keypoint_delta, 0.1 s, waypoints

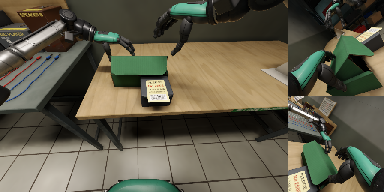R 74 130 352, -30 91 30, -62 -42 66, 70, tips 15 4 124, 21 90 125, 4 89 125, -13 90 122, -27 92 108. L -103 230 441, 40 92 5, -91 40 -8, 96, tips 16 12 123, 20 -101 125, 4 -100 125, -13 -101 121, -28 -99 105. Base. Head 0 30. Camera 337, 0 76 65, 100 0 0

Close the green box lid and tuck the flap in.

R477497508510502480522510508t500500500i500500500m500500500r500500500l500501500 L499510503510499499500498498t503499500i500504501m500500500r500500500l500500500 B500500500 E498498
